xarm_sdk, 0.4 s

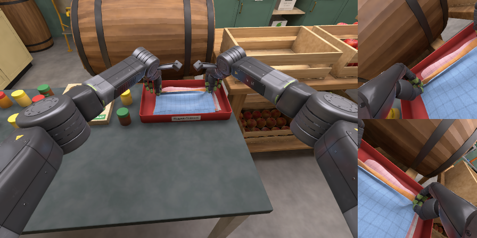R 728 -171 36, 0 3 -100, 100 7 0, 0, tips 15 43 123, 21 56 125, 4 55 125, -13 50 122, -28 52 110. L 728 51 37, 0 -2 -100, -100 2 0, 0, tips 16 -37 125, 23 -51 126, 5 -48 125, -12 -47 122, -28 -49 109. Base. Head -3 42. Camera 120 -5 511, 68 -4 -73, -5 -100 0
right.set_servo_cartesian([728.0, -171.3, 36.2, -179.8, -1.7, 93.7])
right.set_gripper_position(0)
right.move_thumb(15.0, 42.6, 122.6)
right.move_index(20.8, 55.7, 125.2)
right.move_middle(4.1, 54.8, 124.8)
right.move_ring(-12.7, 50.1, 121.9)
right.move_little(-27.9, 51.7, 109.6)
left.set_servo_cartesian([727.7, 51.3, 37.0, 179.9, -1.4, -91.4])
left.set_gripper_position(0)
left.move_thumb(16.2, -36.7, 125.2)
left.move_index(22.7, -50.7, 125.8)
left.move_middle(5.3, -48.4, 125.3)
left.move_ring(-12.3, -47.2, 121.8)
left.move_little(-27.9, -49.0, 109.2)
base.move(0.0, 0.0, 0.0)
head.move(-3.0, 42.1)

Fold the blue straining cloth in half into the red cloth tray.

right.set_servo_cartesian([729.6, -171.8, 34.4, -179.8, -1.6, 93.7])
right.move_thumb(18.8, 69.1, 108.8)
right.move_index(19.4, 38.7, 117.8)
right.move_middle(4.6, 46.6, 120.8)
right.move_ring(-12.7, 50.9, 121.9)
right.move_little(-27.8, 51.7, 109.6)
left.set_servo_cartesian([728.6, 51.2, 33.6, 179.9, -1.2, -91.4])
left.move_thumb(19.5, -72.3, 107.8)
left.move_index(18.4, -30.6, 116.9)
left.move_middle(5.1, -40.4, 120.9)
left.move_ring(-12.3, -47.1, 121.8)
left.move_little(-27.7, -49.8, 109.2)
base.move(0.0, -0.1, 0.0)
